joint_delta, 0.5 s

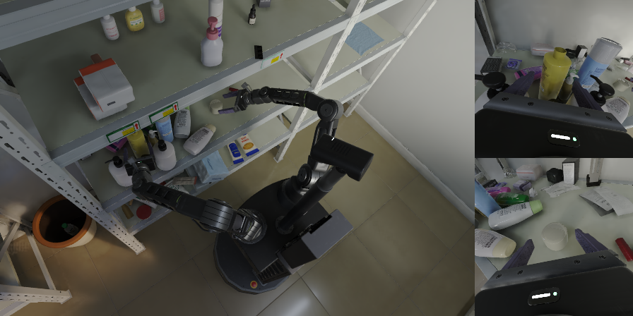R joints 32 28 33 102 27 18 101, 670 -125 1063, 61 55 -57, 67 -74 0, 100. L joints 17 2 -17 110 73 39 67, 600 392 1171, 88 -28 -39, -31 -95 0, 92. Torso joints 594. Camera -88 498 2312, 32 -35 -88, -59 -80 10

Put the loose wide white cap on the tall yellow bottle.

R419593451428477462518500 L483602526434573462460500
